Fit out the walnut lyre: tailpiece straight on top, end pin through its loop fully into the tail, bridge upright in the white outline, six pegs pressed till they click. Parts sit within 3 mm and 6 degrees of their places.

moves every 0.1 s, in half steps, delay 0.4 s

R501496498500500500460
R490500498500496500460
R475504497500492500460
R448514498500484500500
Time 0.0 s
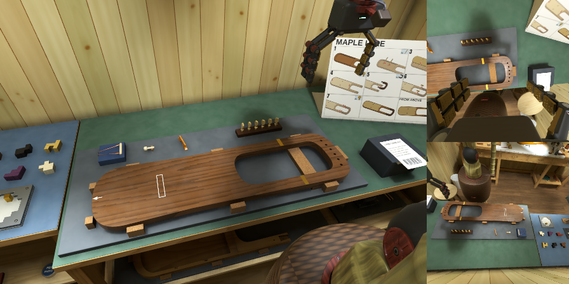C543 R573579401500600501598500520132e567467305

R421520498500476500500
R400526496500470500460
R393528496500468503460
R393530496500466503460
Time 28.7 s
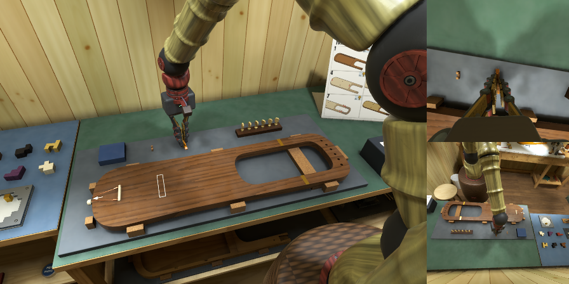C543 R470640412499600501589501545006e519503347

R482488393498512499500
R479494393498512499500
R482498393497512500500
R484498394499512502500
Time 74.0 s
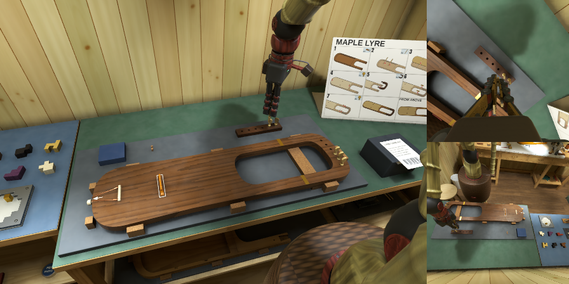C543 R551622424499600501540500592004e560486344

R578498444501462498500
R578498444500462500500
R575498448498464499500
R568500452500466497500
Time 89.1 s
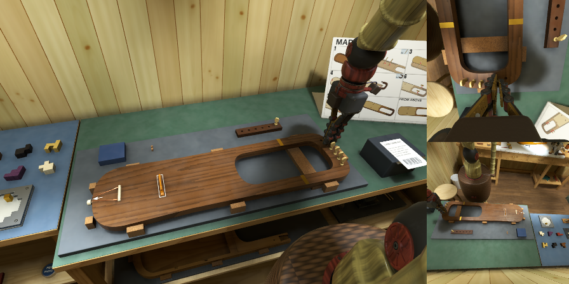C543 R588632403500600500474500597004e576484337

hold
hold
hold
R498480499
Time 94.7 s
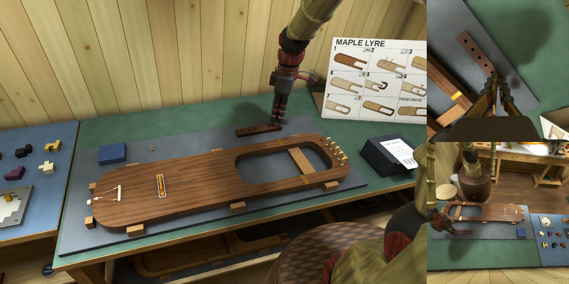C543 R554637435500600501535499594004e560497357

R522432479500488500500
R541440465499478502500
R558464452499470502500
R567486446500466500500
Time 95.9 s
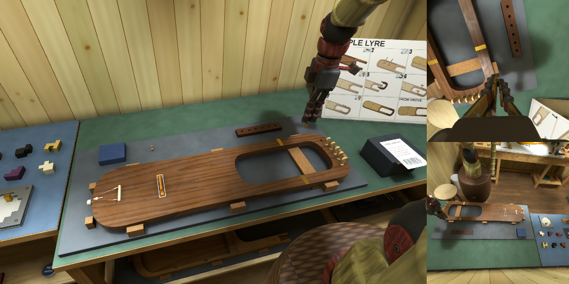C543 R579622414499600501489499599004e572483337

R511506488500494500500
R506506492500496500500
R502504494
R502502497
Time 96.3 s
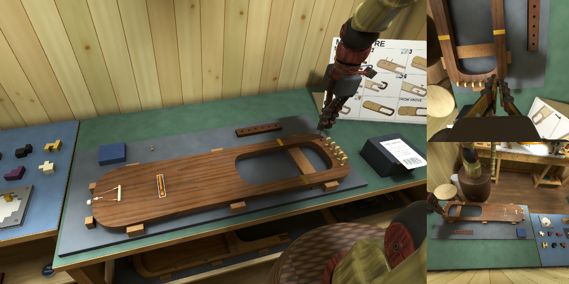C543 R585624409500600500476499597004e574482335

R500502497
hold
hold
hold
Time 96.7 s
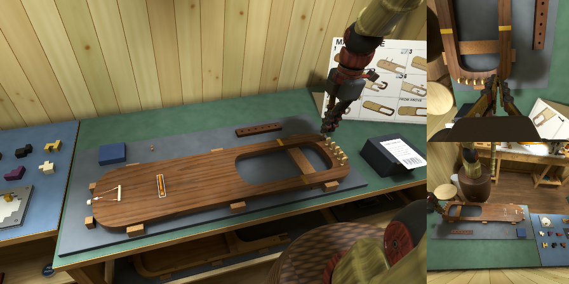C543 R586625408500600500474500597004e575482335

hold
hold
hold
R498496499
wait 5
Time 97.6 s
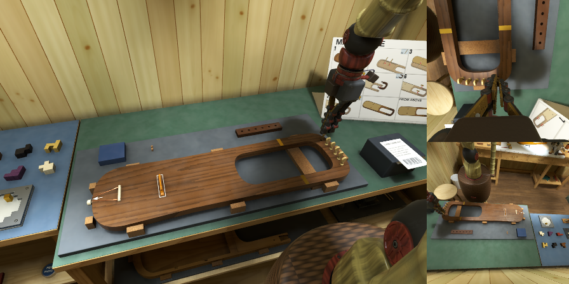C543 R586626408500600500474500597004e575482335

hold
R500502497501500498500
R498508499
R498512499
R500514497
R500522497
R500528497
R501528498
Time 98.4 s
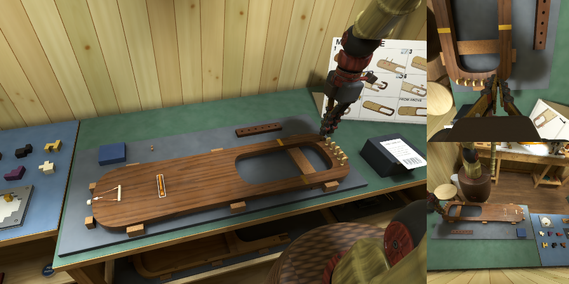C543 R586628408500600501474499597004e574483336

R500524497
R500520497
hold
hold
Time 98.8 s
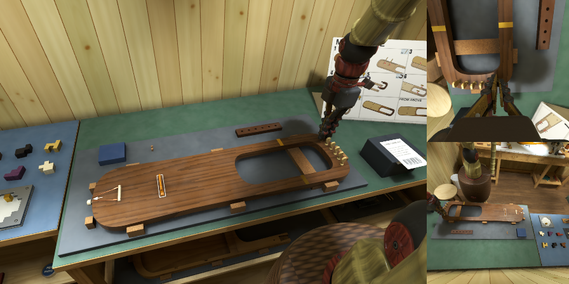C543 R586632408500600501474500597004e575485339

R501508498
R501502498500498500510
R500500500500498500503
R500498500
hold
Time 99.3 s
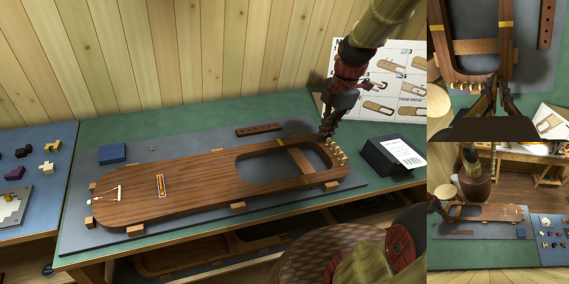C543 R586632408501600501475499597004e575486340

hold
hold
R501496496
hold
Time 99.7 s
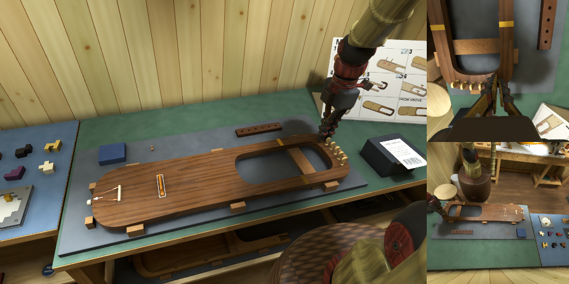C543 R586633409501600500474500596008e575486340

hold
hold
R498484499
R498468499
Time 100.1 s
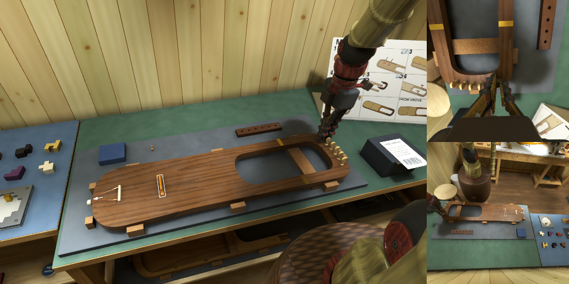C543 R586633408501600501474500596008e575486339

R491442503
R482424509502500501540
R462418520500500500540
R447426531500500500540
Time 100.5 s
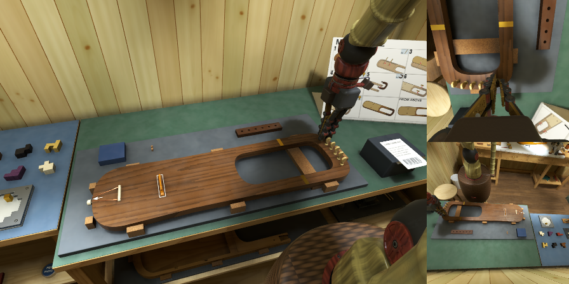C543 R586629409501600501474500596008e575484337

R435438537499500502540
R437444539499500502540
R446452533499500502540
R457460524
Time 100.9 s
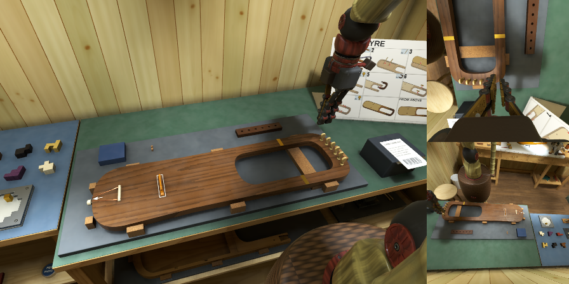C543 R579614412501600501474499596012e571479331

R471474514
R484482509
R493492503
hold
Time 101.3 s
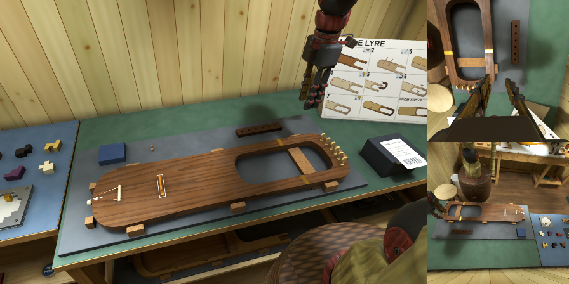C543 R566605420500600501474500596046e566478332

hold
hold
hold
hold
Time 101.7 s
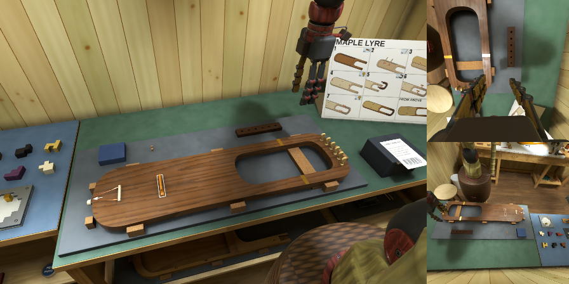C543 R564603421500600501474499596060e566478332

hold
R503498500
hold
hold
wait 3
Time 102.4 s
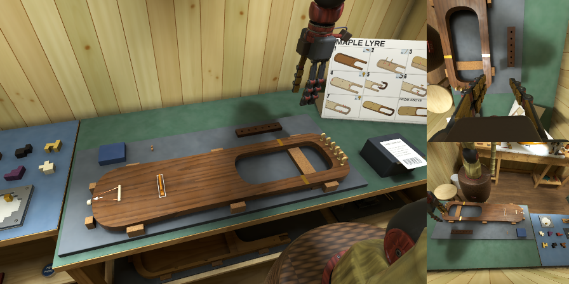C543 R564603421500600501474499596060e566478332

hold
hold
hold
hold
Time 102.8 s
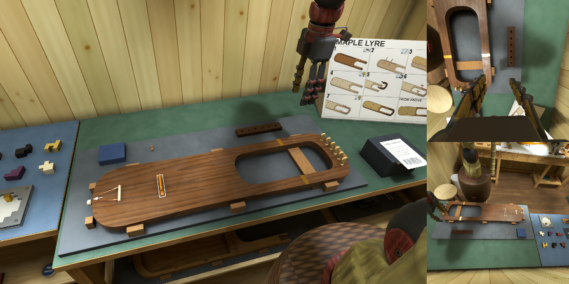C543 R564603421500600501474499596060e566478332

hold
hold
hold
hold
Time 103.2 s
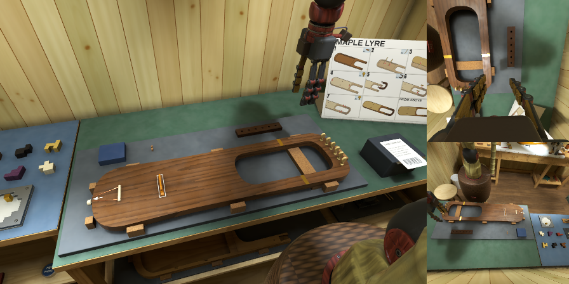C543 R564603421500600501474499596060e566478332

done
